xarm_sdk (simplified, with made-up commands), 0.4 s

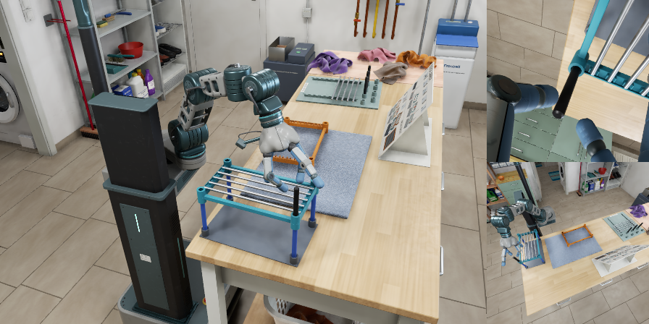R -302 -594 1157, -20 -37 -91, 86 -52 3, 33, tips 0 -26 156, 106 0 151, 0 26 157, -107 0 151. Base. Camera -1181 -821 1812, 78 32 -55, 35 -93 -4
arm.set_servo_cartesian([-302.4, -593.9, 1157.1, 178.3, 24.9, 58.1])
arm.set_gripper_position(176)
arm.move_thumb(0.0, -26.3, 156.4)
arm.move_index(106.2, 0.0, 151.2)
arm.move_middle(0.0, 25.9, 156.8)
arm.move_ring(-106.5, 0.0, 151.2)
base.move(0.0, 0.0, 0.0)

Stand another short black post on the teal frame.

arm.set_servo_cartesian([-232.6, -582.5, 1164.4, 179.3, 24.8, 64.6])
arm.set_gripper_position(214)
arm.move_thumb(0.0, -29.3, 157.4)
arm.move_index(123.2, 0.0, 139.2)
arm.move_middle(0.0, 30.2, 156.4)
arm.move_ring(-123.2, 0.0, 139.3)
